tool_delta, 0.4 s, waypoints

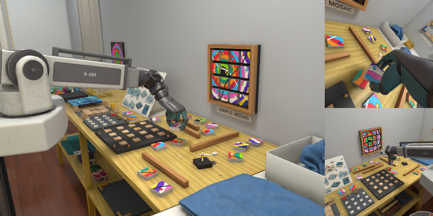R 49 394 1141, 2 100 1, 84 -1 -54, 46, tips 15 14 122, 24 75 123, 6 75 123, -8 29 64, -17 31 57. Base. Camera 1289, -1 26 96, 100 4 0

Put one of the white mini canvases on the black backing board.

R486391504501499543486t502526494i498484497m499487496r500500499l501500501 B500500500
